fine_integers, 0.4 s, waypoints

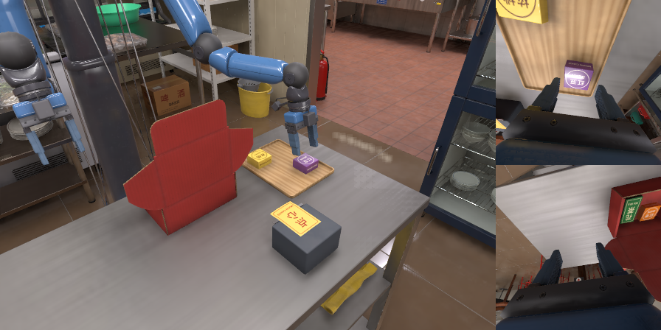R 453 -256 248, 41 0 -91, 1 100 0, 65. L 624 365 77, 26 -1 -97, 3 100 0, 68. Base. Camera 1197 -325 635, -64 51 -58, 64 77 -3
45329,-25571,24765,77,27239,27,6500,62355,36528,7657,413,28786,-46,6752,0,0,0

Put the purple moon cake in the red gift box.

45329,-25573,24767,78,27239,29,6500,63390,36366,2940,77,28813,-18,6752,5,16,0
